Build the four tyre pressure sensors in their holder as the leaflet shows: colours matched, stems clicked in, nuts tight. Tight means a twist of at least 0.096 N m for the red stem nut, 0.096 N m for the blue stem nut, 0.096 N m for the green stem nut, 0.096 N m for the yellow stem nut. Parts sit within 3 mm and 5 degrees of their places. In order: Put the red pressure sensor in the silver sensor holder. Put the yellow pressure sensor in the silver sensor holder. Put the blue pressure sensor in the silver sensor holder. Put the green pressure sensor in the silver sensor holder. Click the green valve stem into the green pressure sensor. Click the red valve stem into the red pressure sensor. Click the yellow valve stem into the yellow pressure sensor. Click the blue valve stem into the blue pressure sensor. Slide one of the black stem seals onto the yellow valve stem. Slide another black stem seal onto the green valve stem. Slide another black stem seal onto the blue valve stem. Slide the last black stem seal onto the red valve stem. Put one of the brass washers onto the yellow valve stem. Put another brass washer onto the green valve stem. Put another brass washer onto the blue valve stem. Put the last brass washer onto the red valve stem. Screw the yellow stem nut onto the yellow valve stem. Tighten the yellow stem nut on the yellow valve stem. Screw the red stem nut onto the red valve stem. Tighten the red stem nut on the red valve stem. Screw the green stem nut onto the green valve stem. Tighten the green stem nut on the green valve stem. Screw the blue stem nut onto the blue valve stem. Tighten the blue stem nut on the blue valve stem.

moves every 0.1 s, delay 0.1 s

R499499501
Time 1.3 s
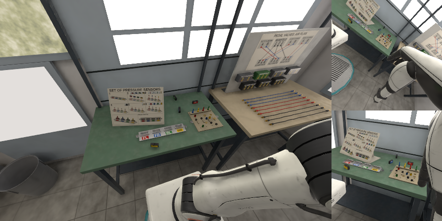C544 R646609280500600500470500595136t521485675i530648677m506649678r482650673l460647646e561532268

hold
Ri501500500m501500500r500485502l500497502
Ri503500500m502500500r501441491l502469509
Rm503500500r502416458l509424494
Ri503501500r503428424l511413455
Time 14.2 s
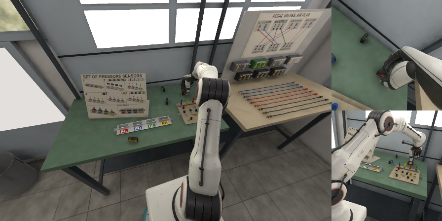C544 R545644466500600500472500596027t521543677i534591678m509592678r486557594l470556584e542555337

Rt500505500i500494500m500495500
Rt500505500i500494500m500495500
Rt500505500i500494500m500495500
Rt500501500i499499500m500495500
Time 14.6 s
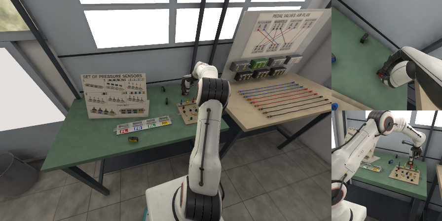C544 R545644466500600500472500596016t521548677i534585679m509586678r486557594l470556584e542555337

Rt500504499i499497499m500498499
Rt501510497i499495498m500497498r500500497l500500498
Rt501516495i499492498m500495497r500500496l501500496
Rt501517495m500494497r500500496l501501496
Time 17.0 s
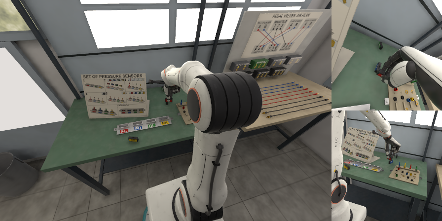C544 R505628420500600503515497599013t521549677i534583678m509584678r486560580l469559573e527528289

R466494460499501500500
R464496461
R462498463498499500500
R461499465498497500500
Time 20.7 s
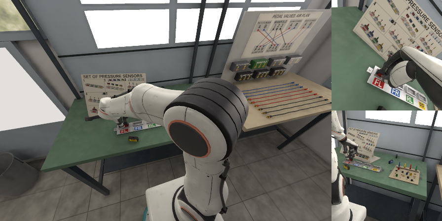C544 R434641374501600503477498597013t522549677i534583678m509584678r485561579l469559572e517528284

hold
hold
R501501499t501508498i499496499m499496498
Rt501500500i500499500m500499500
Rt500499500i500501500m500501500
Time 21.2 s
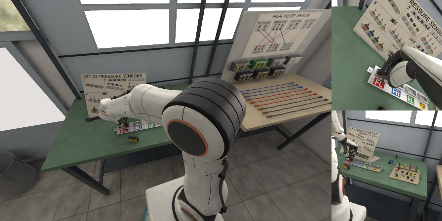C544 R434641374501600503477497597013t522549677i534583678m509584678r485561579l469559572e517528284

Rt500499500i500502500m500502500
Rt500499500i500503500m500503500
Rt500498500i500503500m500504501
Rt500497500i500503500m500505501
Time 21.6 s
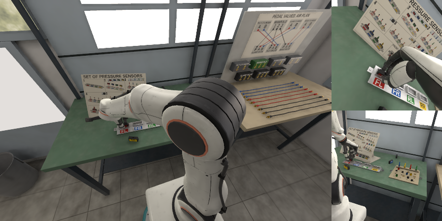C544 R434642374501600503477497597018t522546677i534586678m509585677r485561579l469559572e517528285

Rm501505501
Rm501505501
Rt500500499m500500501r500500504l501498503
Rm499499500r501498505l500497505
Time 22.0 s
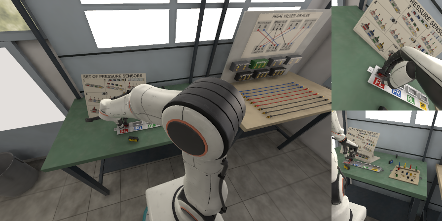C544 R434642374501600503477498597024t521544677i534588678m510590678r485561579l469559572e517528285

Rt500501500m499498500r501497510l500497508
hold
Ri499500500r499500505l501500504
Rr499500503l501500502
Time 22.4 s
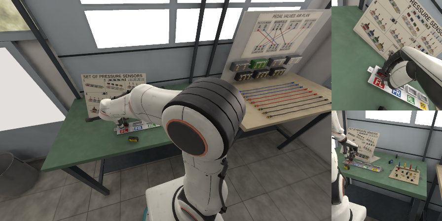C544 R434642374501600503477498597022t522545677i534588678m509588678r486557589l469556581e517528285

R501494500r500500503l501500502
R501485500r500500503l501500502
R505477495500502500500t500495500i500505500m500505500r500500502l501500502
R513473486499506500500t500492500i500508500m500509500
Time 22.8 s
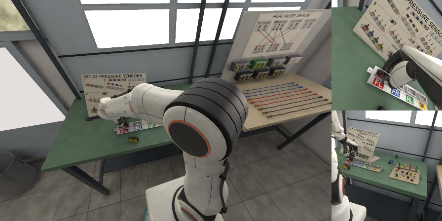C544 R435638374501600503478498597022t522545677i533588678m509588678r486558593l470556583e519528282

R521477476499510501500
R529488468499511500500i500504500
R532499464498511500500l500500501
R531506465498511500500
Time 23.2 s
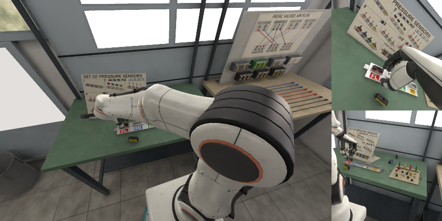C544 R444630362500600502492498600038t521537677i533596678m509597678r486558593l470556584e531527273

R526509471498509499500
R519509479498507499500
R512507487498505499500
R506503494
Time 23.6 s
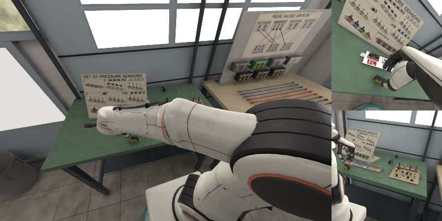C544 R454634351499600501505499600038t521537677i533596678m509597678r486558593l470556585e538527269

hold
hold
hold
hold
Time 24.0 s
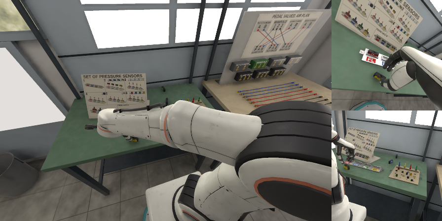C544 R455634350500600500506500600038t521537677i533596678m509597678r486558593l470556585e538527269

hold
R501501500
hold
hold
hold
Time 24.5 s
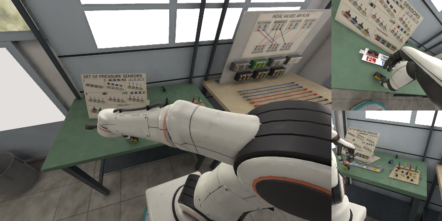C544 R455635350500600500506500600038t521537677i533596678m509597678r486558593l470556585e538527269

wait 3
R501509500500499500500
R500519499
R500521499
R501517499
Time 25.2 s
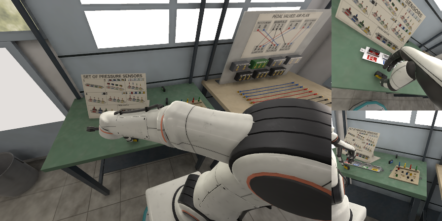C544 R454640350500600500505500600038t521537677i533596678m509597678r486558593l470556585e535527271

R502510499
R501502500
hold
Rt500504500i500496500m500497500
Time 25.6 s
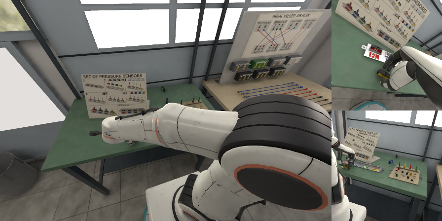C544 R454643350500600500505500600038t521537677i533596678m509597678r486558593l470556585e534527271

Rt500506500i500494500m500495500
Rt500506500i500494500m500495500
Rt500505500i500494500m500494500
Rt500505500i500494500m500495500
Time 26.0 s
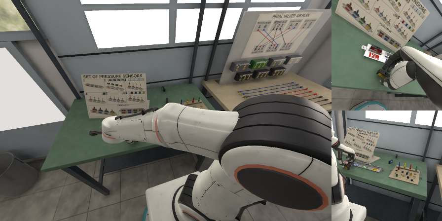C544 R455643350500600500505500600027t522543677i533590678m509592678r486558593l470556585e534527271

Rt500505500i500494500m500494500
Rt500505500i500494500m500494500
R501500500t500505500i500494500m500494500
Rt500500499i500499500m500498500
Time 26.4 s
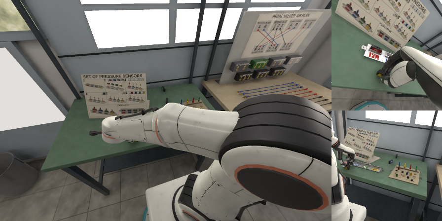C544 R455643350500600500505500600016t522547677i534584679m509585678r486558593l470556585e534527271

Rt500507498i499497499m500498499r500500499l501500499
Rt501513496i499495497m500496497r500500496l501500496
Rt501517495i499492497m500494497
Rr500500496l501501496
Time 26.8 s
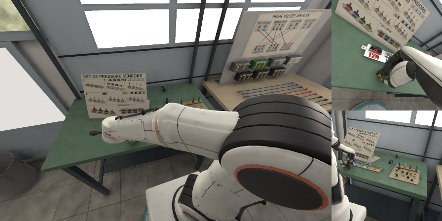C544 R455644350500600500505500600014t522549677i534583678m509584678r486557591l470556582e534527271

Rm499493497r500500496l501501496
Rr500501496
Rr500501496l500501497
Rr500501496l500501497
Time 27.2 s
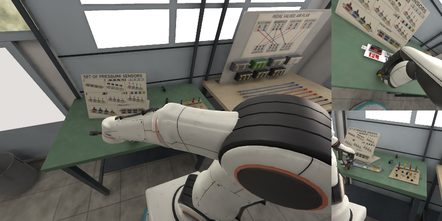C544 R455644350500600500505500600013t522549676i534583678m509584678r486558586l470557578e534527271

R501498500
R501492500i498491497m500493497r500501496l500501497
R502484501500499500500
R509477507500498500500
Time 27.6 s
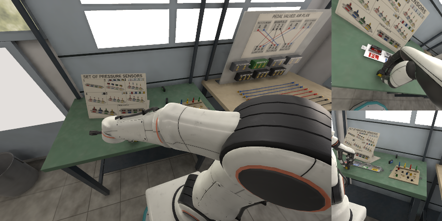C544 R455641350500600500505500600013t522549676i534583678m509584678r486559582l469558574e536527270

R517474515500497500500r499502498l500501498
R526476523501495500500
R532482529501495500500
R536488531501495500500
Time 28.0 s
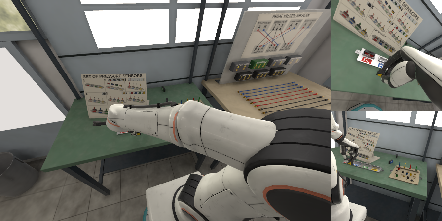C544 R463631358500600500498500600013t521549676i534583678m509584678r486560580l469560572e542528263

R537492532501495500500
R537495532502495500500
R537499532502496500500
R538502533502496500500
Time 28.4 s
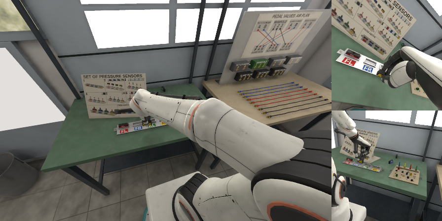C544 R478628372499600500490500600013t521549676i534583678m509584678r486560580l469560572e540528259

R537505532502495500500
R535508530502495499500
R532509527502496499500
R525509522
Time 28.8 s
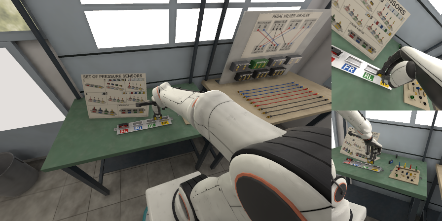C544 R493631385499600501482499598013t521549676i534583678m509584678r486560580l469560572e534527264

R518508515501499500500
R510504507
hold
R501500500501500499500
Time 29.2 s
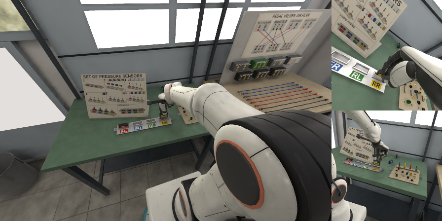C544 R499634391498600502480498598013t521549676i534583678m509584678r486560580l469560572e532527267

hold
hold
hold
hold
